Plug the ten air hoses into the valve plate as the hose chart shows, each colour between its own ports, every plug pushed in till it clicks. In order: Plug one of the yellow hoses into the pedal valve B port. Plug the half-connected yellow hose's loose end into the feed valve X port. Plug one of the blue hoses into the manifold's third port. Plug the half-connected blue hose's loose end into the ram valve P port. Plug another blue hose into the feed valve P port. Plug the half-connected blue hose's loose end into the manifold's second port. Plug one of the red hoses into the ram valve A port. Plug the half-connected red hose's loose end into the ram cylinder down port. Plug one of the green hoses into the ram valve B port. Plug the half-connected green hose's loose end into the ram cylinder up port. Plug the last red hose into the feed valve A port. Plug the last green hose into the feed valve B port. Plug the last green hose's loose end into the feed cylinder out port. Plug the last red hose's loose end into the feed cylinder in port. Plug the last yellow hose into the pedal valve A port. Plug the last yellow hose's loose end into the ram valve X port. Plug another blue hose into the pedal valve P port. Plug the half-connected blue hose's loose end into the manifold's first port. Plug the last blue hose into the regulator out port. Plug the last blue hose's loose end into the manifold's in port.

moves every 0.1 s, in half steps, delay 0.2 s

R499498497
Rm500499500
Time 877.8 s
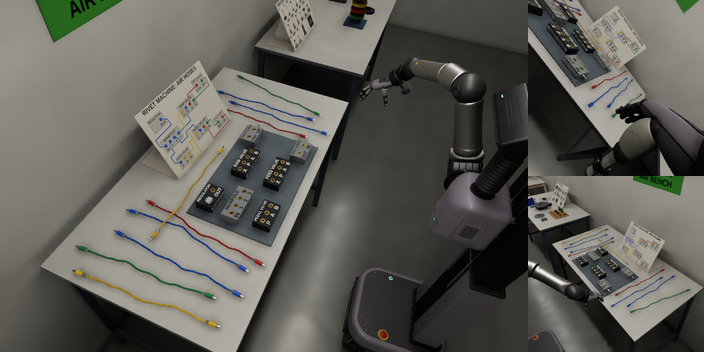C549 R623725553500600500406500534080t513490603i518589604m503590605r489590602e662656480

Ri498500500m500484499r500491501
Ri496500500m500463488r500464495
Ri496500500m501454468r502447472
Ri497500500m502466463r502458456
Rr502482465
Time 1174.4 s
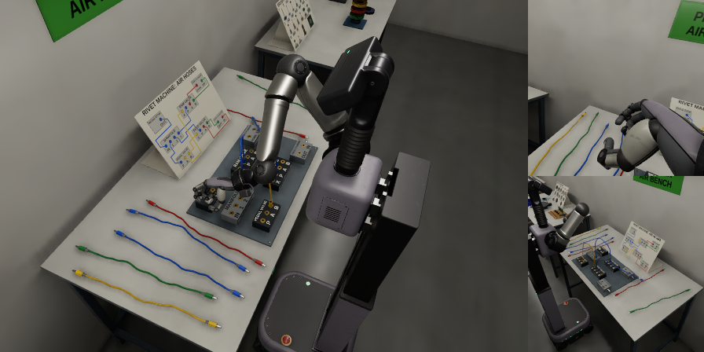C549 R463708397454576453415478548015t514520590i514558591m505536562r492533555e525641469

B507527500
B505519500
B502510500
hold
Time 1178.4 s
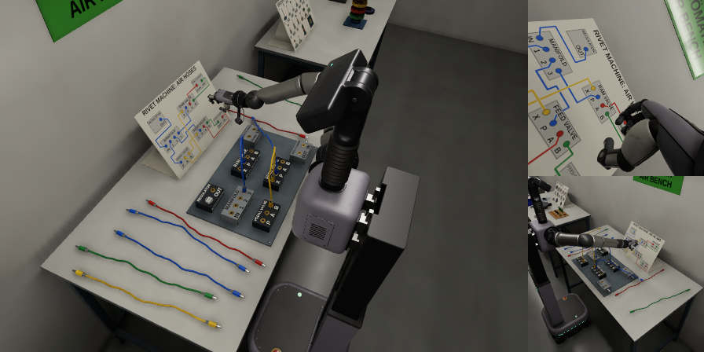C549 R465733547462584539416451522015t514520590i514558591m505536562r492533555e563672503

R569568580525476461500
R576568576523478460500
R581566572519478460500
R582564566516480461500
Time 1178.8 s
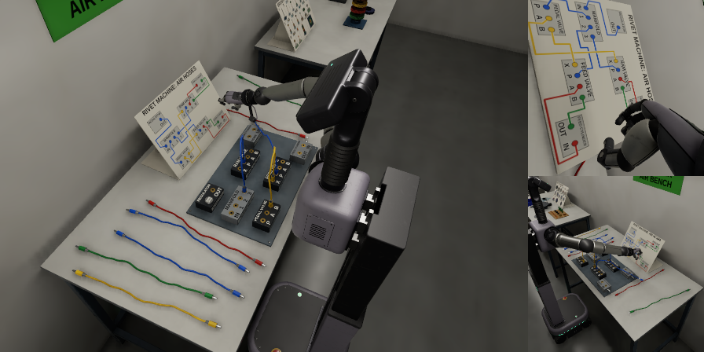C549 R476745562475584548405469504015t514520590i514558591m505536562r492533555e565681505

R578560557514482464500
R570554547512484468500
R558548536508488475500
R544540523505492480500
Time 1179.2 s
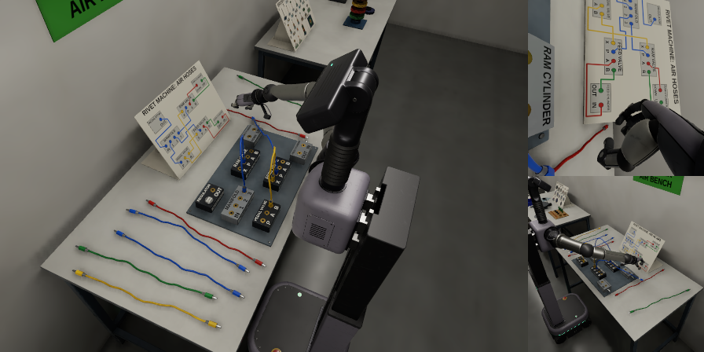C549 R490756572487584553401490491015t514520590i514558591m505536562r492533555e566688505

R527526513503496488500
R513512505
hold
hold
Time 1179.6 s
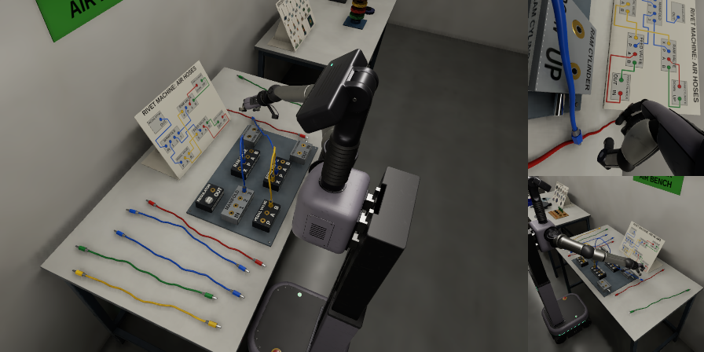C549 R496761576493584554401500487015t514520590i514558591m505536562r492533555e564691505

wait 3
R499496497
R500494496
hold
hold
R499496497
hold
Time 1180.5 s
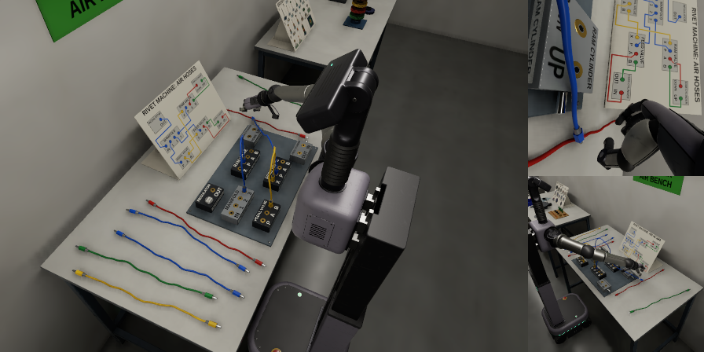C549 R496761576493584555401500487015t514520590i514558591m505536562r492533555e564691505

hold
R502476489503496499500
R505454480503492499500
R509420468504488500500
R514398460504486500500
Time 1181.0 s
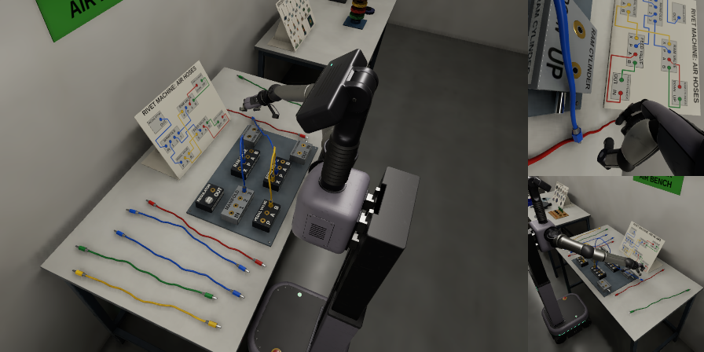C549 R496758575492583555401500486015t514520590i514558591m505536562r492533555e566689505

R516380452504484500500
R517372447504482500500
R516368445504480500500
R517366447506480501500
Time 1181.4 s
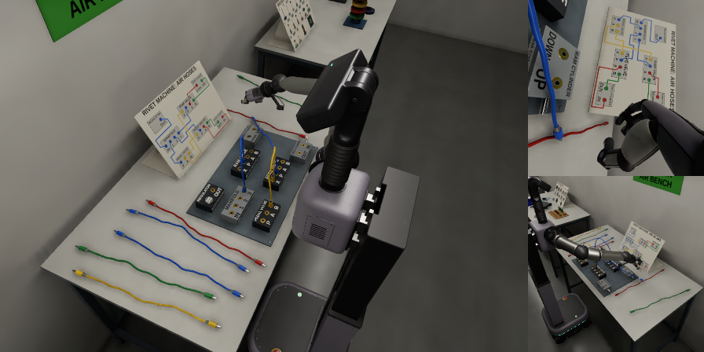C549 R498740568487582556403500477015t514520590i514558591m505536562r492533555e580686503

R517370450507482500500
R517378454507484500500
R517392459505486499500
R513410466503488499500
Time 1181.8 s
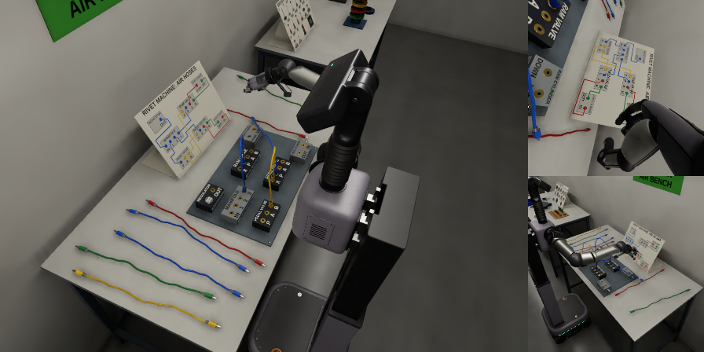C549 R501719560480579558406501466015t514520590i514558591m505536562r492533555e588694500

R509440477
hold
R501490494500498500500
hold
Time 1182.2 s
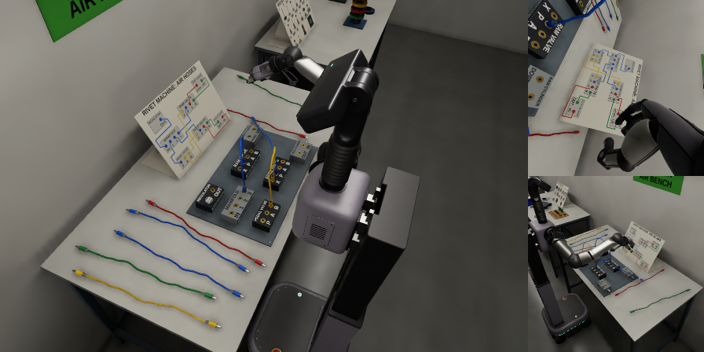C549 R502707556477579558408501462015t514520590i514558591m505536562r492533555e589694500

R499498497
hold
B499499503
B496495514
B492490528
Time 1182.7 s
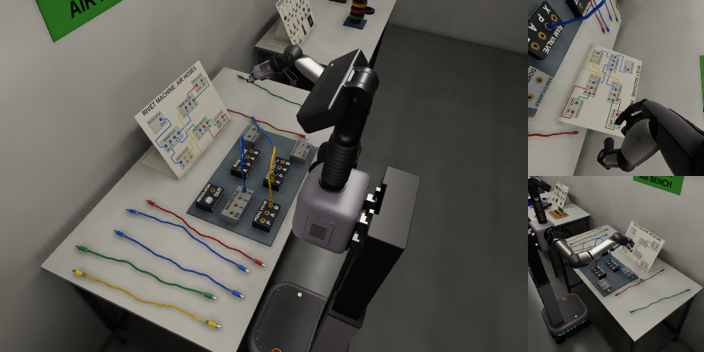C549 R502707556477578557408501461015t514520590i514558591m505536562r492533555e589694500

B488485543
B486480556
B483476566
B481474573
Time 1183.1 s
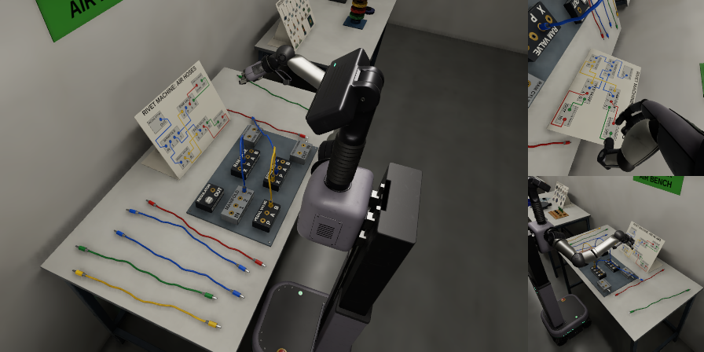C549 R490707551470579554413501451015t514520590i514558591m505536562r492533555e583694506

B480473576
B481473576
B482474573
B483476567
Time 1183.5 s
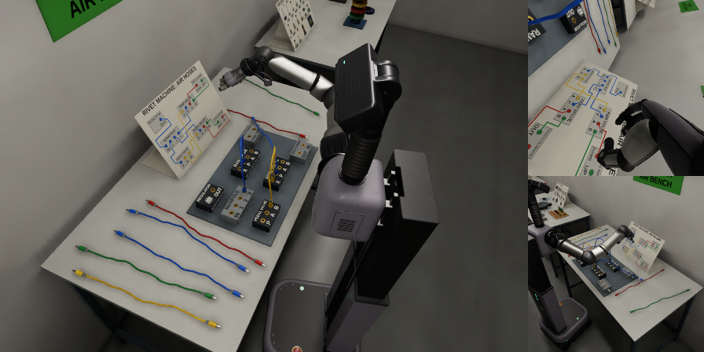C549 R467707538458579546427501431015t514520590i514558591m505536562r492533555e569694515

B486480557
B489485544
B492490530
B496495515
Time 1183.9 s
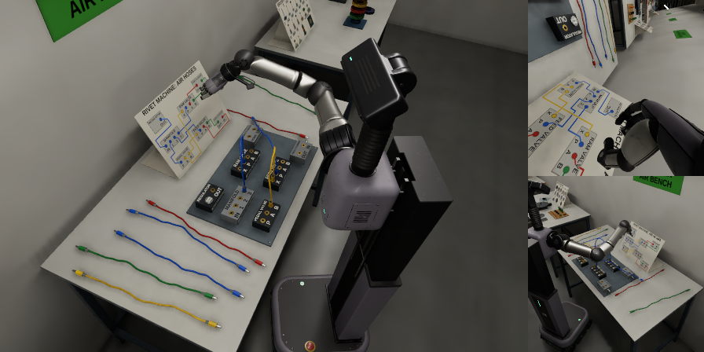C549 R455707527452579539438501422015t514520590i514558591m505536562r492533555e557694520

hold
hold
hold
hold
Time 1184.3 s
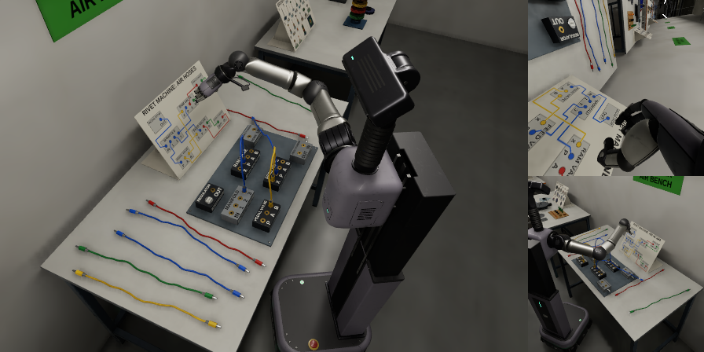C549 R452707525451578538440501420015t514520590i514558591m505536562r492533555e555694520

R498498503497502510500
R497498512493506519500
R500498539486518520500e521522500
R509498568480528514500
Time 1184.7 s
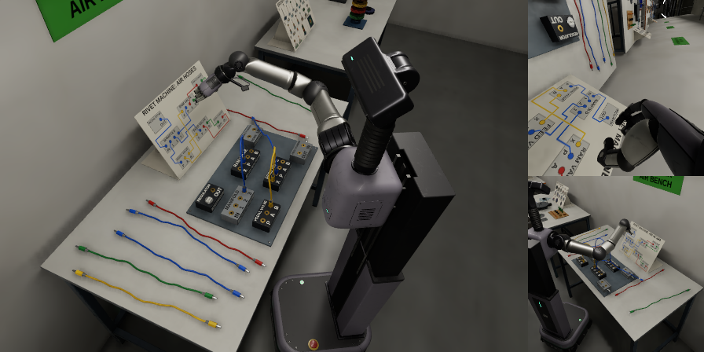C549 R452707526448577537439498421015t514520590i514558591m505536562r492533555e556696520

R528506591478536501500
R550514601482540492500
R571530601486540485500
R582542598489538482500
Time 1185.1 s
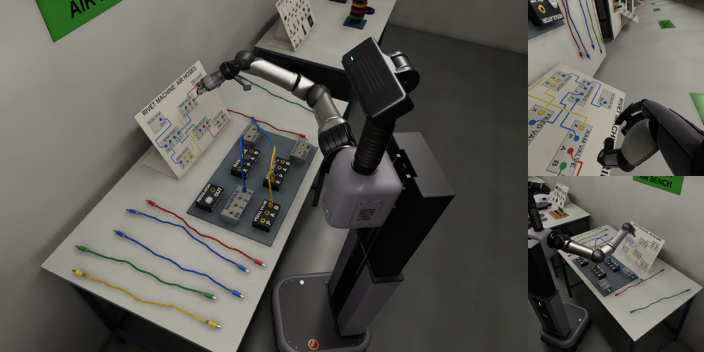C549 R456708539452579538426487434015t514520590i514558591m505536562r492533555e560699520

R589556593492534482500
R591564590497532482500
R594574585497530482500
R594582580497530485500
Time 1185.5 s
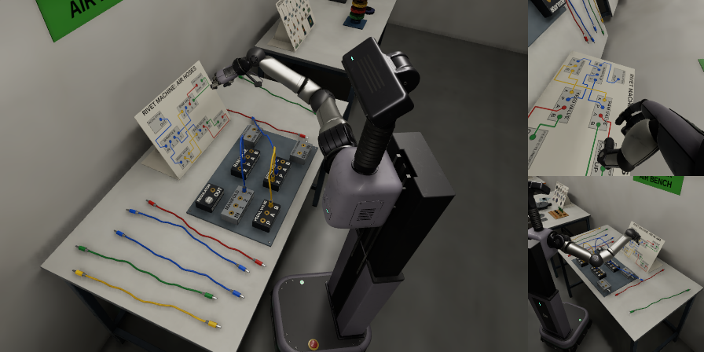C549 R470716555468585541413492451015t514520590i514558591m505536562r492533555e565704519

R592592577498528487500e539542485
R586602571497526489500e533544482
R578612561498522492500
R567620553497518494500
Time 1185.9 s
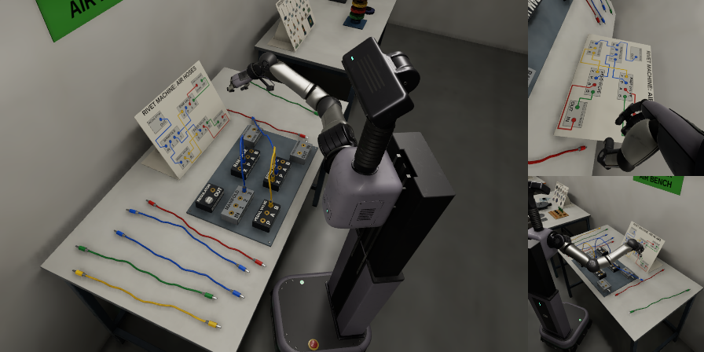C549 R486731569482588544406498466015t514520590i514558591m505536562r492533555e572711517

R551618539
R536610526e506532485
R521592512e499532486
R510572506
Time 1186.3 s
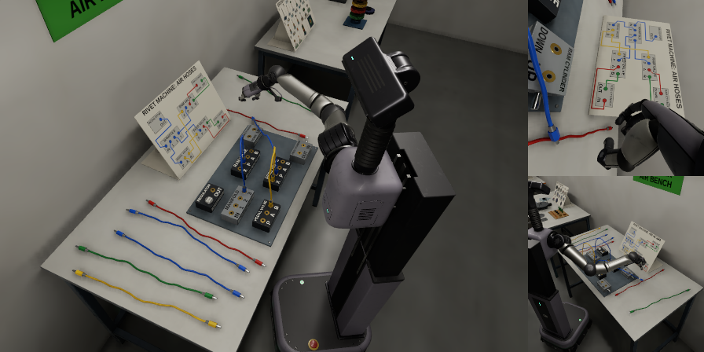C549 R497753577488589544404500473015t514520590i514558591m505536562r492533555e575717514

R504544500
R501520498
hold
hold
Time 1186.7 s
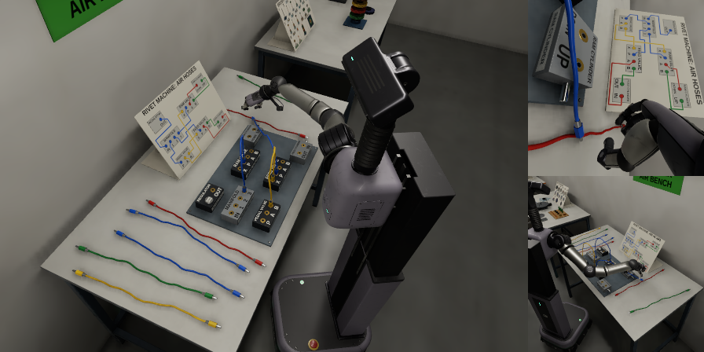C549 R497761578488589544404500473015t514520590i514558591m505536562r492533555e575720513

hold
hold
hold
R497498498
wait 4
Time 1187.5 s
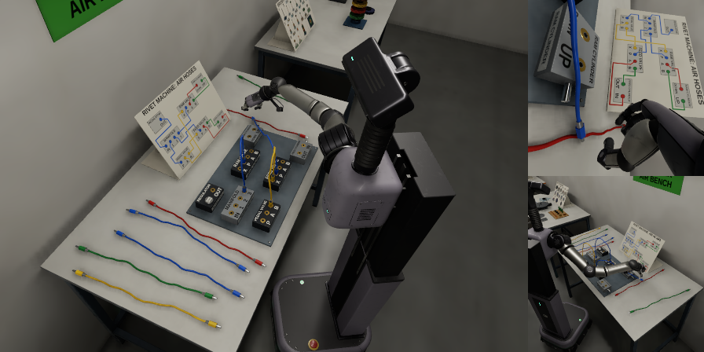C549 R497761578488589544404500473015t514520590i514558591m505536562r492533555e574720513

R504520498500502500500
R505540499
R508556498500504500500
R507556500502504501500e494522487
R505550499e491522488
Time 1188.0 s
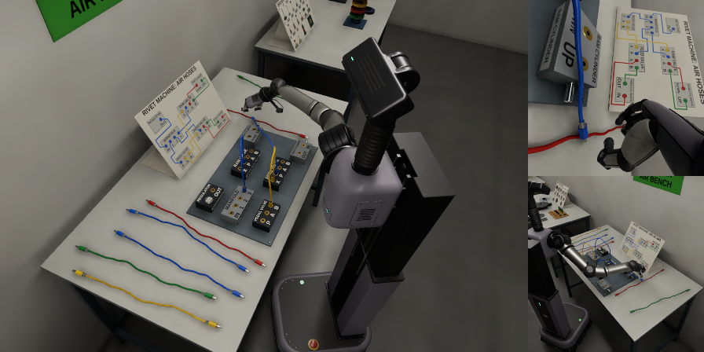C549 R498765578488589544403500474015t514520590i514558591m505536562r492533555e574721512

R504544498
R502534497
R499526497
R499514497
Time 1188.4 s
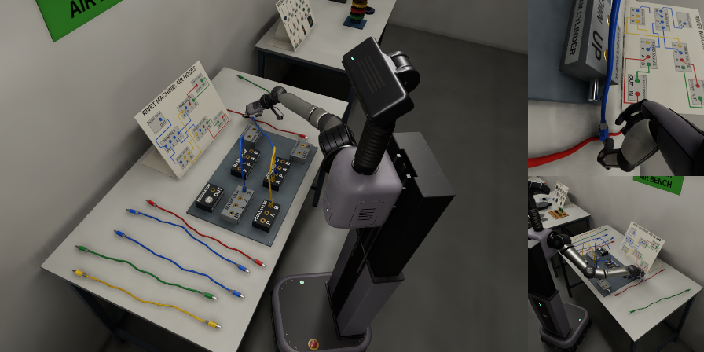C549 R499773578489589545403500476015t514520590i514558591m505536562r492533555e573725510

hold
hold
hold
R502494497t500504500i500496500
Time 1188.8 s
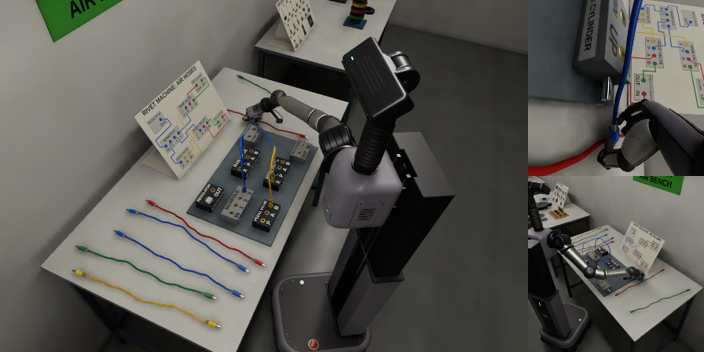C549 R499776578489589545403500476015t514520590i514558591m505536562r492533555e573725510

R503490495t500505500
Ri500496501
R502494497t500503500i500496501
Ri500495500
Rt500502500i501495500
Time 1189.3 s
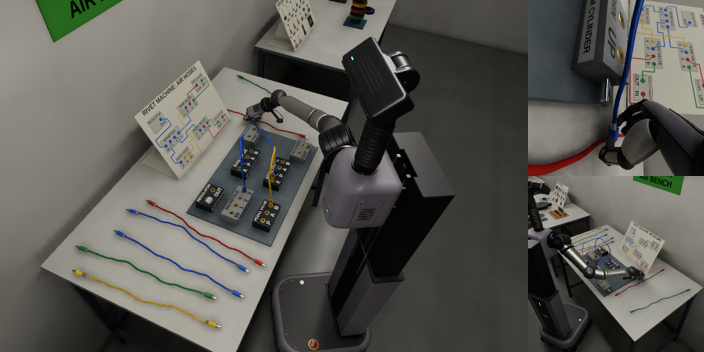C549 R499775578489589545403500476008t514524591i515554592m505536562r492533555e574725510

Rt500502500i501495500
Rt500503500i501495500
Rt501503498i501495497
Rt502514492i503486490m500500498r500501498
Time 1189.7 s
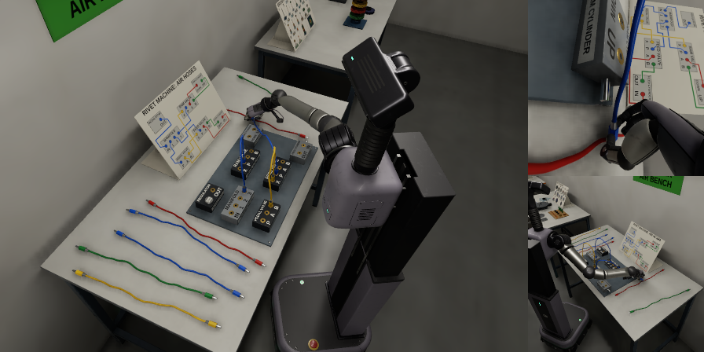C549 R499775578489589545403500476004t514526591i515549592m505536562r492533555e574725510

Rt504524484i505479482m500500497r500500497
Rt504526482i506478481
Rt504528480i506476480m500500497r500500498
Rt503528479r500500498
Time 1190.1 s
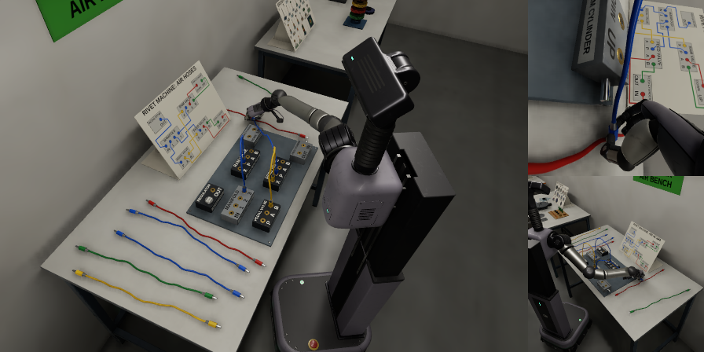C549 R499775578489589545403500476003t515526591i515548591m506536560r492534553e574725510

Rm500500497r500500498
Ri506476479r500500498
R499488497
R499468497t502527478m500500497r500500498
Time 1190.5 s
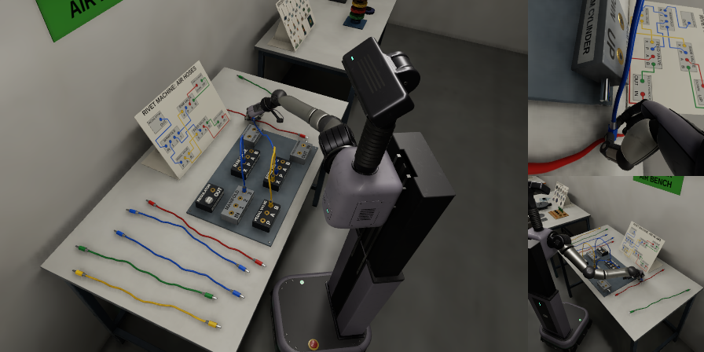C549 R499775578489589545403500476002t517527592i515548592m506536556r492534550e574725510

R499436497
R501402498
R506374497500498500500m500501499r500501499e525460517
R514362492500496500500e527462513
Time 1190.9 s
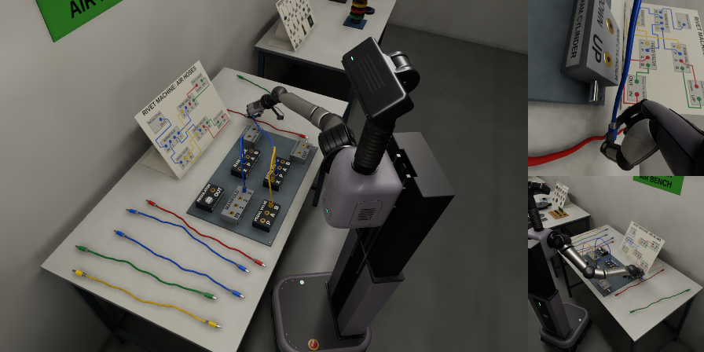C549 R499767578489589545403500476002t517527592i515548592m506536554r492534549e576722512

R522358483500492500500e527468509
R530364471497486501500e526472506
R521378456488484500500r500501499e514472508
R499398442476482498500e492470514
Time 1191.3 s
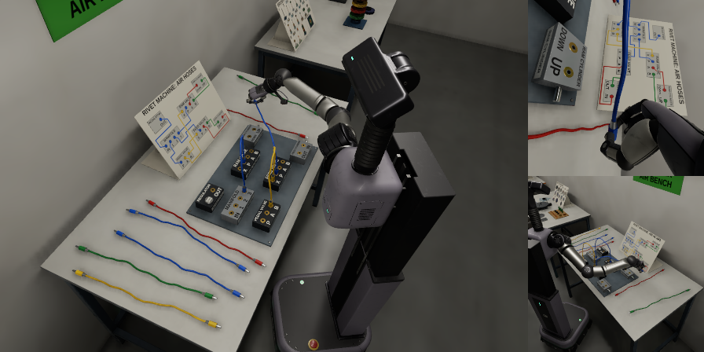C549 R503741575486589543404499471002t517527591i515548592m506537553r492535548e581716513

R467420430469482489500
R441442426471480478500
R424460424479480469500
R415472420484480463500
